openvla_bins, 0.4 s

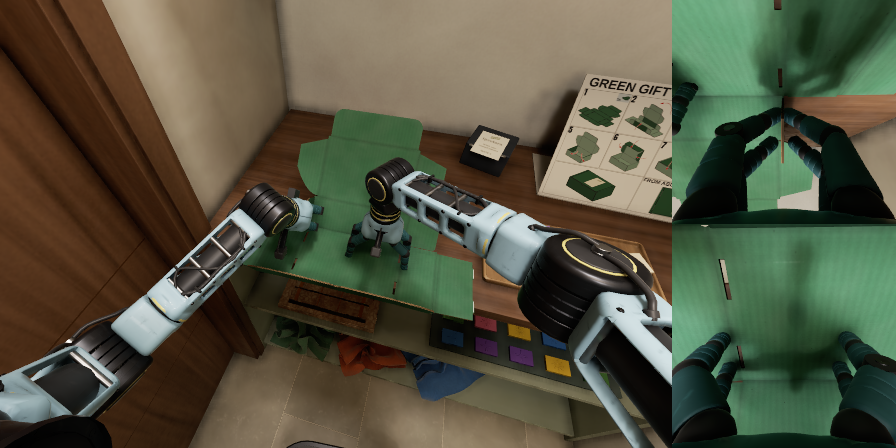R 96 67 718, 0 64 77, -96 -20 17, 111, tips 19 -63 129, 19 64 129, -19 64 129, -19 -63 129. L -74 -20 724, 17 1 99, -96 -21 17, 0, tips 18 5 131, 19 -8 130, -19 -14 131, -19 13 132. Base. Head 10 50. Camera 1426, 0 -64 -77

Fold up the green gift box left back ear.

129 125 120 128 128 128 160 128 137 128 128 119 128 128 119 128 128 137 128 132 144 134 99 93 111 0 128 128 128 128 128 128 128 128 128 128 128 128 128 128 128 128 128
